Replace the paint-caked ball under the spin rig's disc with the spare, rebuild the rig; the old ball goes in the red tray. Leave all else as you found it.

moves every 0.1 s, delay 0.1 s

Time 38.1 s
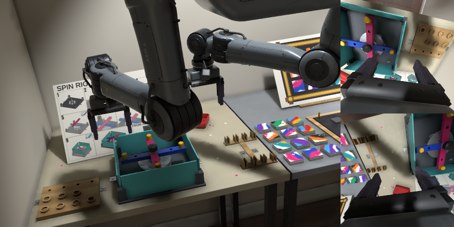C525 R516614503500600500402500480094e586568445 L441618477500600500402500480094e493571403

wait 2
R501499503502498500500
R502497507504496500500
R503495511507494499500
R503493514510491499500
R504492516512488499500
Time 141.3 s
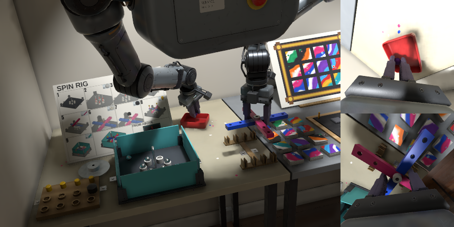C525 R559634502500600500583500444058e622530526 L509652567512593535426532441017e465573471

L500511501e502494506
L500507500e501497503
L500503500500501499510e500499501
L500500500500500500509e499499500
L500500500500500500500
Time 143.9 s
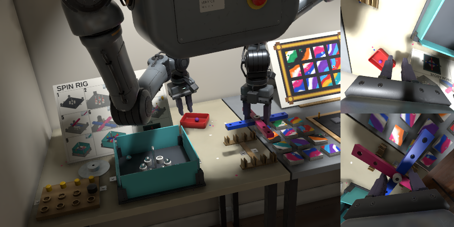C525 R559634502500600500583500444058e622530526 L499634538506599514406510468026e464584449

L478501480497511503500
L463501472495518505500
L455502473494519505500
L456501478495517504503
L459501481495515503500
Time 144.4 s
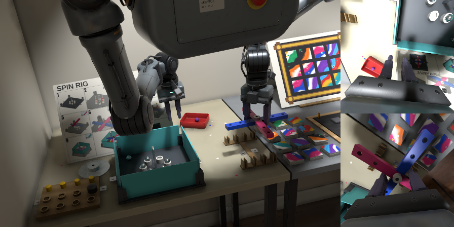C525 R559634502500600500583500444058e622529526 L486634528503600507401504489026e466587439

L464501484496513502500
L474501489497509502500
L485500493498506502500
L493500497
hold
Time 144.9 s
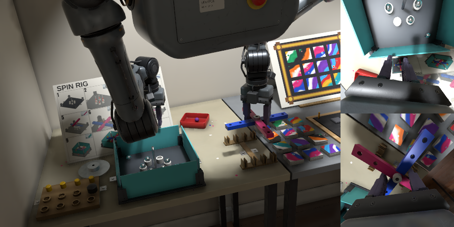C525 R559634502500600500583500444058e622529526 L470635519500600500401500510029e468588434

hold
hold
hold
Le497501498
hold
Le494502496
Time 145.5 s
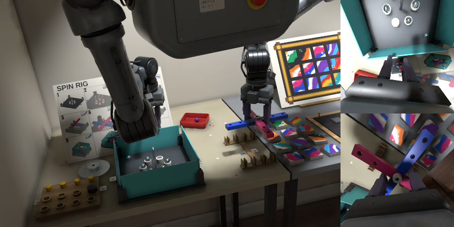C525 R559634502500600500583500444058e622530526 L469635519500600500401500511029e468588433

hold
hold
hold
hold
R501500500 B500500501
R502500499500501500500 B500500504
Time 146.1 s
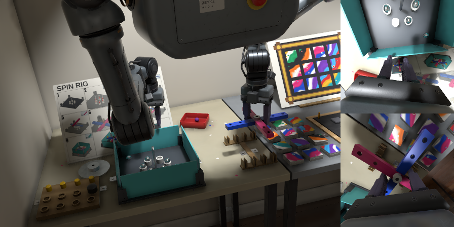C525 R559634502500600500583500444057e622530526 L469635519500600500401500511029e466588432

R503499498 B500500507
R504499497500502500500 B500500509
R506500496500503500500 B500500511
R507500496500503500500 B500500513
R507500495500503500500 B500500515
